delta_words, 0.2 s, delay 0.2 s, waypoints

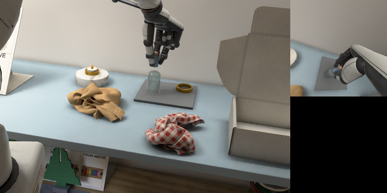R 59 396 1185, 0 100 0, 55 0 83, 13, tips 21 46 176, 34 80 178, 9 81 177, -14 61 80, -31 59 72. Camera 531, 3 41 91, 100 -6 0

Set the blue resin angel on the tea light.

R left 50 away 20 ccw 10 tipleft 1 close 13t501509497i499496499m500497499r500500500l501499500
